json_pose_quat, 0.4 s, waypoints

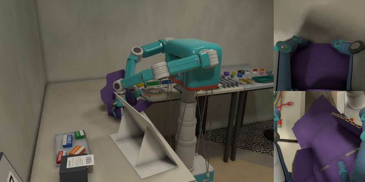R 366 -72 875, -48 -41 -78, 61 48 -63, 126, tips 0 -82 118, 83 0 117, 0 62 125, -90 0 113. L 549 88 843, 1 0 -100, 99 -10 1, 60, tips 0 36 124, 37 0 124, 0 -38 124, -36 0 124. Base. Camera 888 1508 1538, -28 -90 -34, -95 31 -1
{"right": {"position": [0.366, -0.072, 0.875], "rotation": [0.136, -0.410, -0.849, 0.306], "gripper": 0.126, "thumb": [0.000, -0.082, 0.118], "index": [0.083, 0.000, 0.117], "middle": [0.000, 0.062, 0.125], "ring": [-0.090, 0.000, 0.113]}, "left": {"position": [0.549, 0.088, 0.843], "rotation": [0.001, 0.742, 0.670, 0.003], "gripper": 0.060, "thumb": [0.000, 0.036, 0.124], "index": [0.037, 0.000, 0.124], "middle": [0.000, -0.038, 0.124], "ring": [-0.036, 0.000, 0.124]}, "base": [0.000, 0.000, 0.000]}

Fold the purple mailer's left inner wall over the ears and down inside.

{"right": {"position": [0.367, -0.071, 0.870], "rotation": [0.138, -0.407, -0.849, 0.308], "index": [0.082, 0.000, 0.117], "middle": [0.000, 0.109, 0.094], "ring": [-0.084, 0.000, 0.116]}, "left": {"position": [0.549, 0.086, 0.844], "rotation": [0.000, 0.739, 0.674, -0.002], "gripper": 0.045, "thumb": [0.000, 0.034, 0.123], "index": [0.033, 0.001, 0.123], "middle": [0.000, -0.033, 0.123], "ring": [-0.034, 0.001, 0.123]}}
